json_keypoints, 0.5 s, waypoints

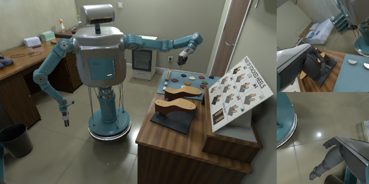R 108 -384 426, -49 -14 -86, 86 4 -50, 96, tips 15 -12 123, 21 106 124, 4 106 125. L 307 584 981, 5 -10 -99, -49 87 -11, 0, tips 18 -37 106, 19 -53 108, 6 -44 67. Base. Camera 1328 40 1476, -82 17 -55, 20 98 1
{"right": {"points": [166.8, -367.2, 528.9, 57.5, -386.3, 455.1, 157.6, -381.4, 396.7], "thumb": [15.0, -12.1, 123.0], "index": [21.2, 105.7, 124.2], "middle": [4.1, 106.4, 125.3]}, "left": {"points": [300.9, 595.2, 1100.5, 302.4, 592.5, 980.1, 312.2, 575.1, 982.3], "thumb": [17.8, -36.8, 105.8], "index": [19.1, -52.6, 108.4], "middle": [6.4, -44.1, 67.2]}, "base": [0.0, 0.0, 0.000]}

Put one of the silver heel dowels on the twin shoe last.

{"right": {"thumb": [15.0, -12.0, 123.1], "index": [21.2, 105.6, 124.3], "middle": [4.0, 106.3, 125.3]}, "left": {"points": [340.1, 561.2, 1098.6, 341.6, 558.4, 978.2, 352.1, 541.5, 980.4], "thumb": [18.3, -38.2, 105.2], "index": [19.2, -49.6, 106.4], "middle": [6.4, -44.1, 68.1]}, "base": [-0.2, 0.2, -0.001]}
